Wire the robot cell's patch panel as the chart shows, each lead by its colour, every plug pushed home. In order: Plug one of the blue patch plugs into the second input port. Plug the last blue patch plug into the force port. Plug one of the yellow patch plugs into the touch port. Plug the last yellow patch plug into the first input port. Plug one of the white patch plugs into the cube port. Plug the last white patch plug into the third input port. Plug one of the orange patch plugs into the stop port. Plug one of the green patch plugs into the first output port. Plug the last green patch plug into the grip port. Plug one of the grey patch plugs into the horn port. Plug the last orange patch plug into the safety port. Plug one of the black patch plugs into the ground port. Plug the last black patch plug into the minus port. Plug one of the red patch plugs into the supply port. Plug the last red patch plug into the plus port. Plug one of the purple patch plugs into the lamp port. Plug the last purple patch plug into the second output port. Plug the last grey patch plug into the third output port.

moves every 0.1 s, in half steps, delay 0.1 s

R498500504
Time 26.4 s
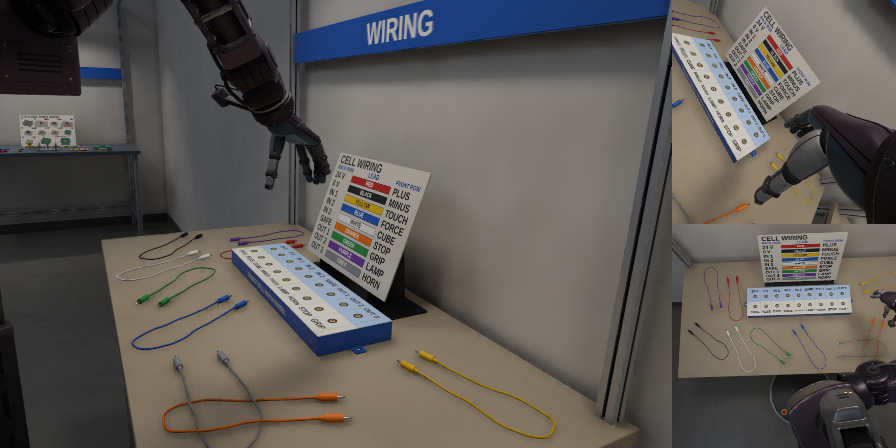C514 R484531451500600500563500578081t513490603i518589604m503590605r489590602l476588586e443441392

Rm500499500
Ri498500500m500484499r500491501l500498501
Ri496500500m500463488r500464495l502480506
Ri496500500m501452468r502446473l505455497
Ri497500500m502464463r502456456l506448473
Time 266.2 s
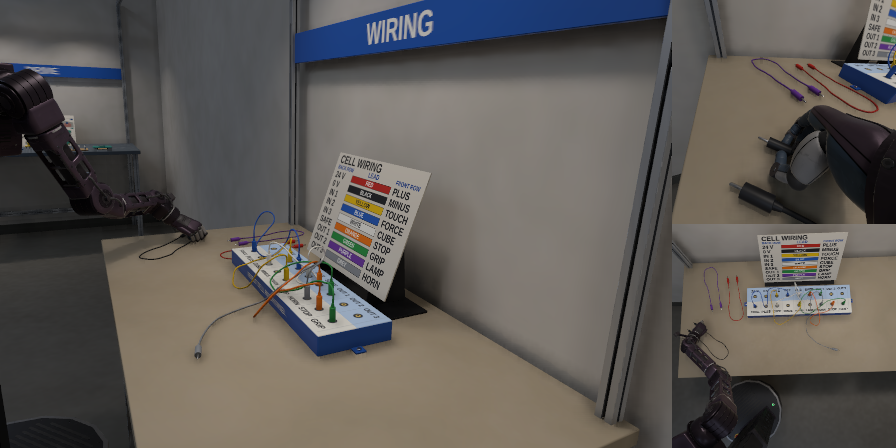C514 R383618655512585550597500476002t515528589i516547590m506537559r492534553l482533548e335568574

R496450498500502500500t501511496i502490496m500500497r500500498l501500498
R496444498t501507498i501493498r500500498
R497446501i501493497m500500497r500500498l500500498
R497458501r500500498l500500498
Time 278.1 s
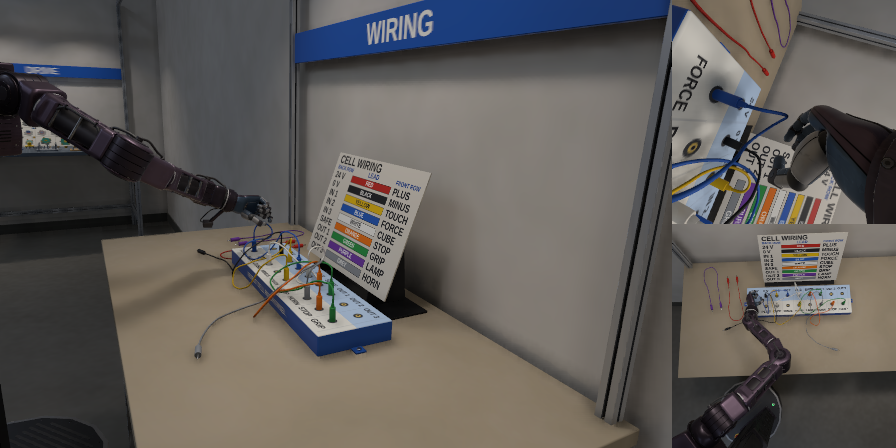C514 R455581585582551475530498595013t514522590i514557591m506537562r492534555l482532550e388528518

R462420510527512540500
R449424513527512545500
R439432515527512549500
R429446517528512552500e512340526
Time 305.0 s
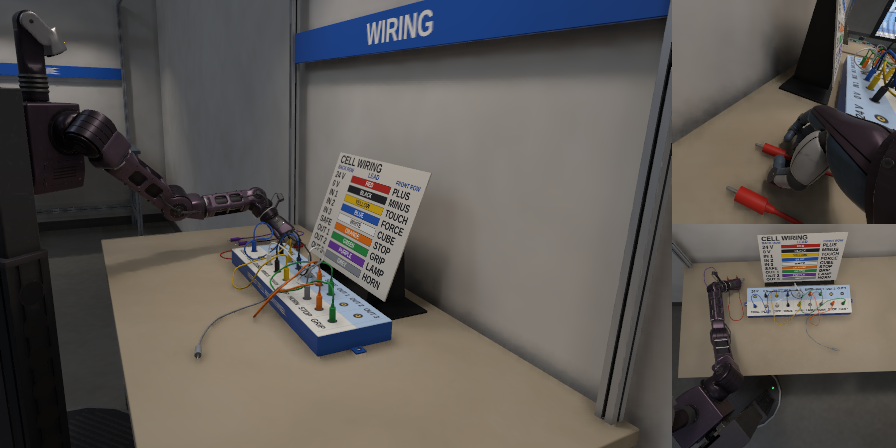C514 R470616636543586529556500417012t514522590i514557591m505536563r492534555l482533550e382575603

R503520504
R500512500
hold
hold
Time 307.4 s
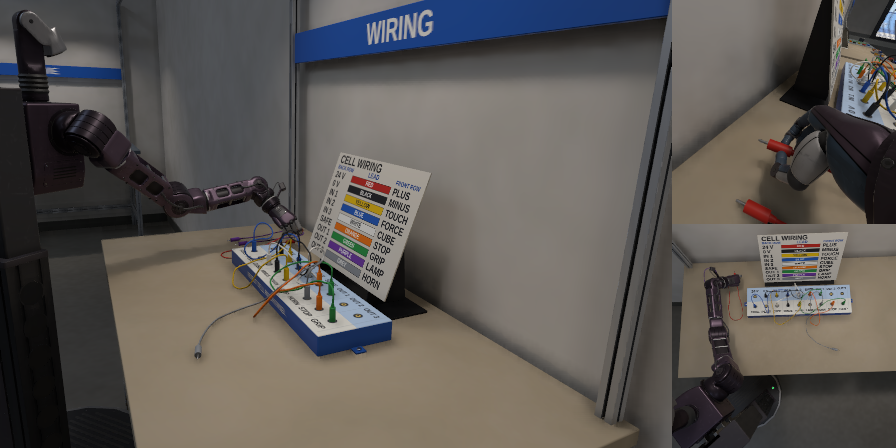C514 R471606636543586529556500417002t514528590i515547591m506537554r492533549l482534544e382573605

R496494500m500501499r500501499l500501499
R497484501e503484499
R498468499e503468499
R499454497e503454499
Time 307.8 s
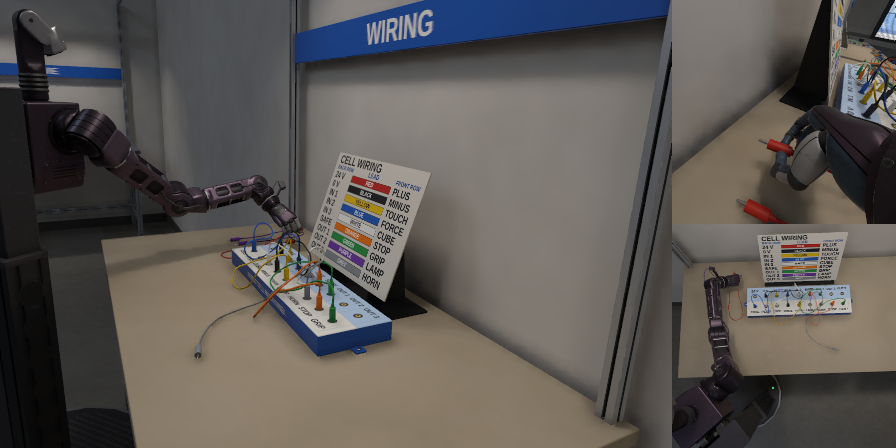C514 R471603636543586529556500417003t514528590i515547591m506538553r492534548l482535543e382571605

R496446498r499501499e500450500
R496438498e501448503
R498440499e502448501
R498446499e502450501
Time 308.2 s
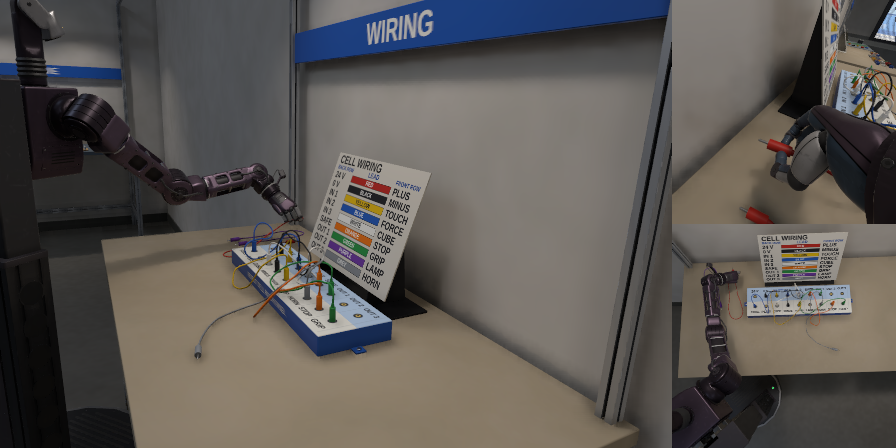C514 R471592636543586529556500417003t514528590i515547591m506538553r491535547l482535543e381561605

R498452499e503452499
R498450499e502452501
R496448498e502452501
R496448498e500452500
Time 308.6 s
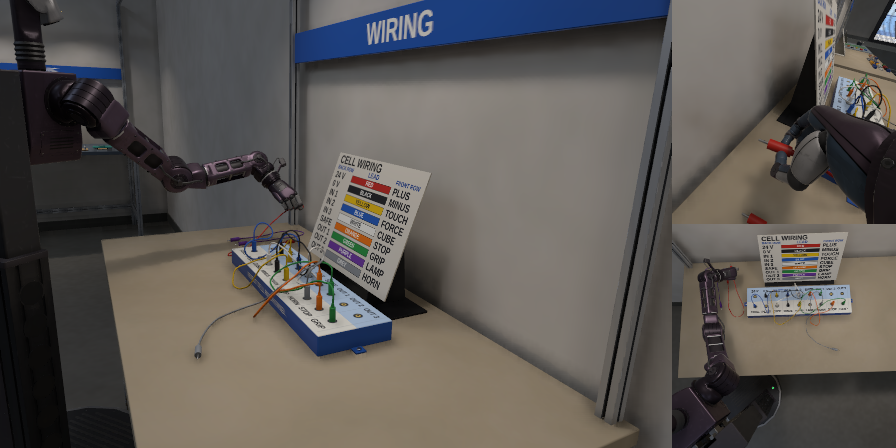C514 R471583636543586529556500417003t514528590i515547591m506538553r491535547l482535543e382552605

R496450498e500450500
R498452499e503450499
R497450501e503450499
R498450499e503450499
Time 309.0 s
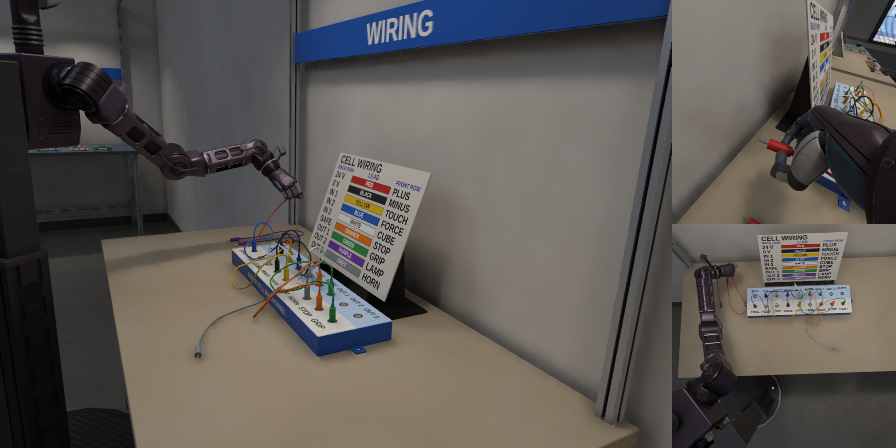C514 R471574636543586529556500417003t514528590i515547591m506538553r491535547l482535543e382543605

R496450498e502450501
R496450498e502450501
R496450498e502450501
R498456499e503450499
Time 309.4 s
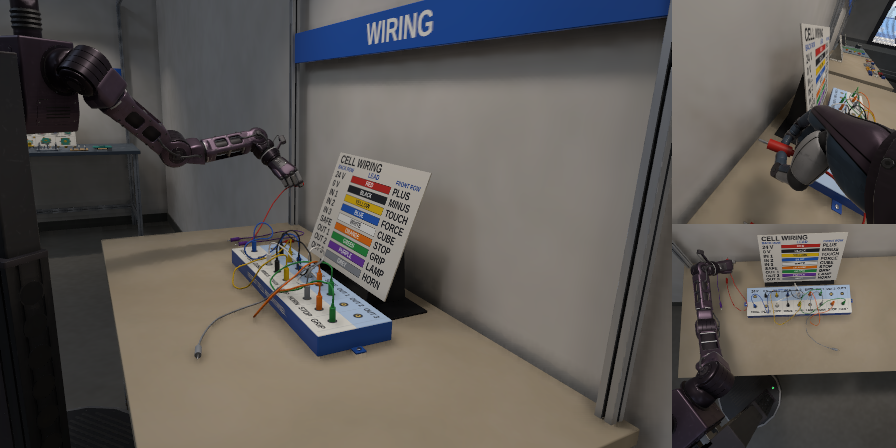C514 R471565636543586529556500417003t514528590i515547591m506538553r491535547l482535543e381533605

R498468499e504458497
R496482498
R496492498
hold
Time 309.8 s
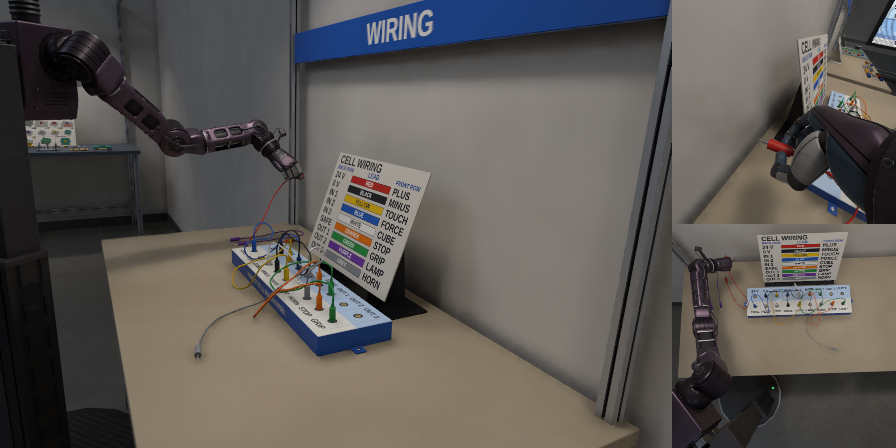C514 R471561636543586529556500417003t514528590i515547591m506538553r491535547l482535543e381528604

hold
hold
R498498499498498499500
R498510499489488499500
R501522498478476500500
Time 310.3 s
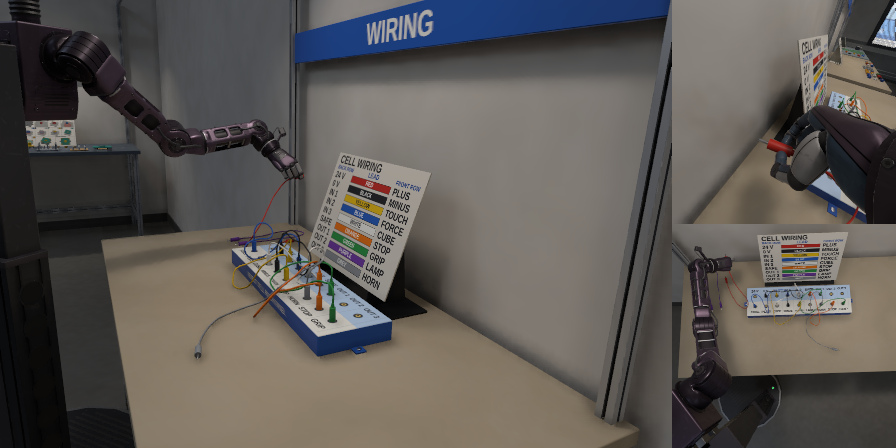C514 R471561636542586528558498419003t514528590i515547591m506538553r491535547l482535543e382529604

R502526496469466500500
R503522495463462498500
R500518491462462497500
R498512486459464498500
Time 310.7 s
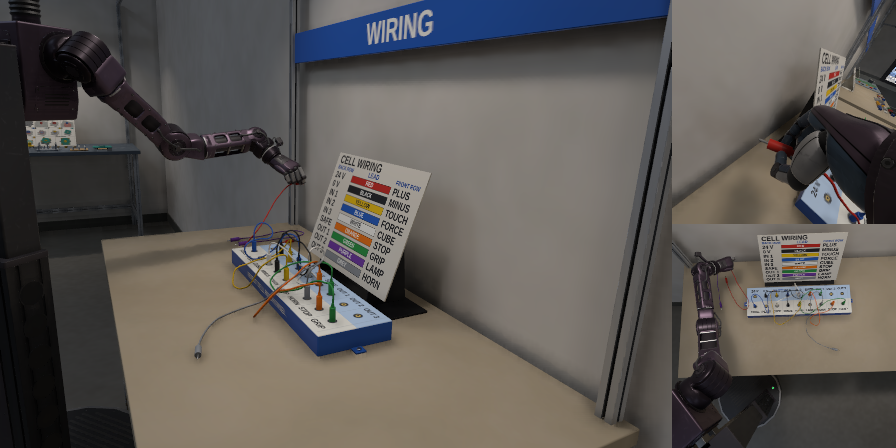C514 R471566635538591517575481437003t514528590i515547591m506538553r491535547l482535543e382531600

R496506480459468498500
R494506477457468497500
R493506474457468497500
R490508471458470499500
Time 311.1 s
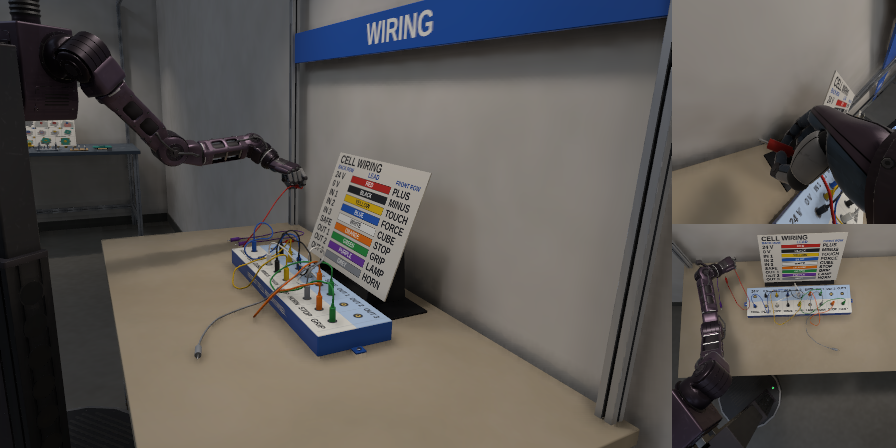C514 R471568631538593499585465462003t514527590i515547591m506538553r491535547l482535543e381536595

R488510465457470501500
R487514463456470503500
R485516459456470503500
R483516458456472503500
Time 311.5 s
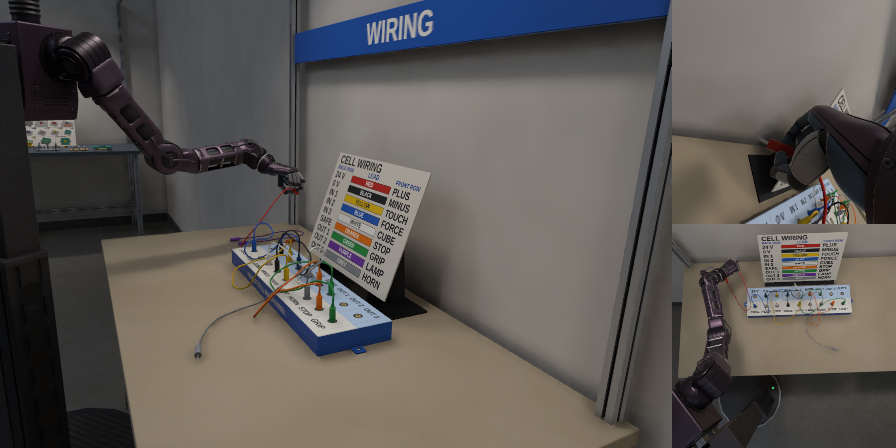C514 R469571623538590481591459490003t514527590i515547591m506538553r491535547l482535543e380541588

R481514457455472505500
R480512454457472506500
R478508454457472506500
R479506452457472506500
